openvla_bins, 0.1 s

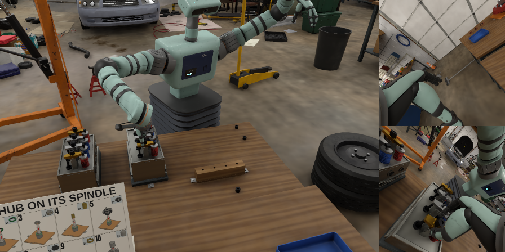R -180 58 1128, 0 85 53, -7 -53 85, 15, tips 13 20 104, 12 59 105, 6 37 62. L 499 -454 1274, 1 85 53, -57 -43 70, 81, tips 13 10 103, 18 -89 104, 3 -90 105. Base. Camera 834, -1 -85 -53

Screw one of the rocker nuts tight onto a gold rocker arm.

130 127 128 128 128 128 48 128 128 128 128 128 128 128 128 128 128 128 128 128 128 128 255 128 128 128 128 128 128 128 128 128 128 128 128
